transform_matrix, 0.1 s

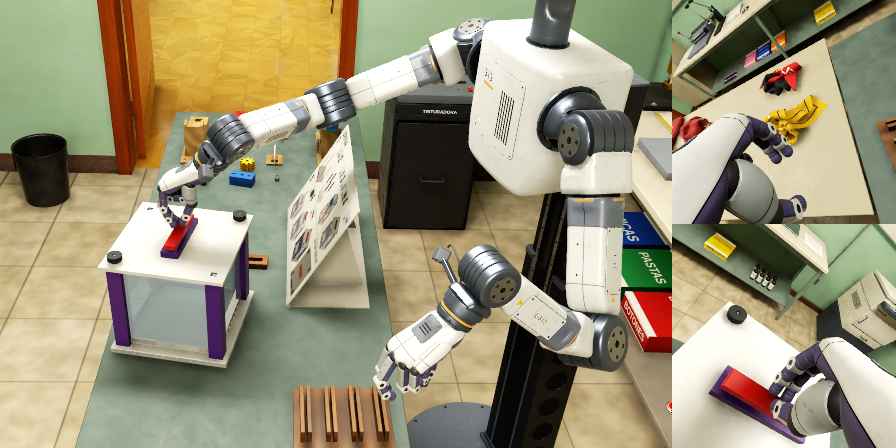R 738 -134 272, 2 -1 -100, 90 -44 2, 0, tips 15 40 124, 24 55 125, 6 55 125, -10 40 65, -21 39 58. L 465 424 281, 0 0 -100, -100 -9 0, 44, tips 15 -17 124, 23 -76 125, 6 -76 125, -10 -40 66, -21 -39 59. Base. Camera 868 1205 1134, -28 -79 -54, -95 30 5
right matrix: 0.444 0.895 0.024 0.738 0.896 -0.444 -0.007 -0.134 0.005 0.025 -1.000 0.272; gripper: 0.000; thumb: 0.015 0.040 0.124; index: 0.024 0.055 0.125; middle: 0.006 0.055 0.125; ring: -0.010 0.040 0.065; little: -0.021 0.039 0.058
left matrix: 0.090 -0.996 0.000 0.465 -0.996 -0.090 -0.004 0.424 0.004 0.000 -1.000 0.281; gripper: 0.044; thumb: 0.015 -0.017 0.124; index: 0.023 -0.076 0.125; middle: 0.006 -0.076 0.125; ring: -0.010 -0.040 0.066; little: -0.021 -0.039 0.059
base: 0.000 0.000 0.000

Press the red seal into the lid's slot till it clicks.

right matrix: 0.445 0.896 0.003 0.739 0.896 -0.445 -0.003 -0.134 -0.001 0.004 -1.000 0.268; gripper: 0.003; thumb: 0.015 0.038 0.124; index: 0.024 0.056 0.125; middle: 0.006 0.056 0.125; little: -0.021 0.039 0.059
left matrix: 0.092 -0.996 -0.001 0.465 -0.996 -0.092 -0.005 0.425 0.005 0.001 -1.000 0.281; thumb: 0.015 -0.018 0.124; middle: 0.006 -0.077 0.125; ring: -0.010 -0.041 0.066
